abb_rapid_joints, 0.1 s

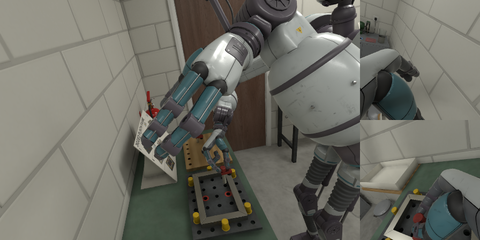R joints 68 42 -83 116 41 -34 95, 565 114 1008, -20 76 -62, 98 18 -9, 6, tips 20 40 152, 23 78 154, 9 55 79. L joints 66 51 -14 114 16 -107 104, 709 502 1461, 81 -4 -59, -9 -99 -5, 119, tips 21 14 152, 30 -130 154, 6 -130 154. Torso joints 556. Base. Camera 676 799 1596, 3 -90 -44, -98 7 -19
T_ROB_R: MoveAbsJ [68.4,41.6,-82.8,116.2,41.0,-34.2,95.5], vmax, fine, tool0;
T_ROB_R: g_MoveTo 5.9;
T_ROB_R: Set_thumb [20.4,40.0,152.5];
T_ROB_R: Set_index [23.5,77.6,154.4];
T_ROB_R: Set_middle [8.8,55.0,78.8];
T_ROB_L: MoveAbsJ [65.7,50.6,-14.1,114.1,16.1,-107.5,104.5], vmax, fine, tool0;
T_ROB_L: g_MoveTo 119.0;
T_ROB_L: Set_thumb [21.4,13.5,151.9];
T_ROB_L: Set_index [29.9,-129.6,153.6];
T_ROB_L: Set_middle [5.8,-130.1,154.5];
Set_torso [556.4];
Set_base [0.0,0.0,0.0];

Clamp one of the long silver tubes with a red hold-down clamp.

T_ROB_R: MoveAbsJ [65.6,38.9,-82.3,114.6,37.0,-34.8,97.0], vmax, fine, tool0;
T_ROB_R: g_MoveTo 0.0;
T_ROB_R: Set_thumb [25.4,64.0,144.5];
T_ROB_R: Set_index [27.5,54.4,145.9];
T_ROB_R: Set_middle [8.8,56.0,78.8];
T_ROB_L: MoveAbsJ [65.5,50.6,-14.1,114.2,16.1,-107.4,104.5], vmax, fine, tool0;
T_ROB_L: Set_thumb [21.3,13.5,151.9];
Set_base [-0.1,0.0,0.0];
